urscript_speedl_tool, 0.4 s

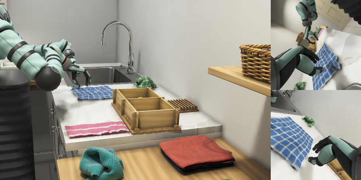R -242 363 1365, 22 97 8, 92 -23 33, 24, tips 13 21 104, 18 58 105, 3 58 105. L -312 363 1565, 37 91 -17, -38 32 87, 22, tips 13 -22 104, 18 -57 105, 4 -57 105. Base. Camera 443, 1 27 96, 100 -3 0

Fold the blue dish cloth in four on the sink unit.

speedl(in_tool([0.001, 0.019, -0.007, 0.09, 0.00, 0.00]), a=5) # right
rq_move(180) # right
set_thumb([0.000, 0.000, 0.000]) # right
set_index([0.000, 0.000, 0.000]) # right
set_middle([0.000, 0.000, 0.000]) # right
speedl(in_tool([-0.019, -0.006, -0.006, -0.14, -0.05, -0.56]), a=5) # left
rq_move(183) # left
set_thumb([0.000, 0.000, 0.000]) # left
set_index([0.000, 0.000, 0.000]) # left
set_middle([0.000, 0.000, 0.000]) # left
set_base([0.000, 0.000, 0.000])
